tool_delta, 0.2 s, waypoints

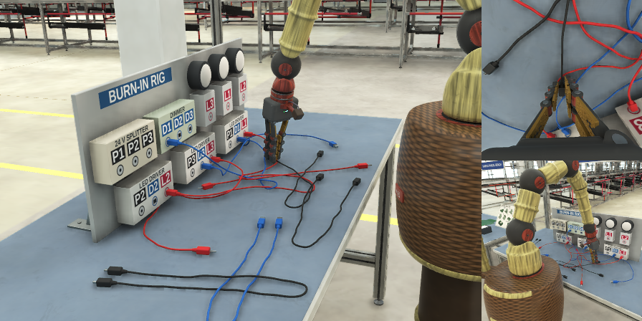R 80 529 1484, -12 98 17, -82 0 -57, 14. Camera 558, -1 35 94, 100 4 0

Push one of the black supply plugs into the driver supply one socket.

R480503469498499488486
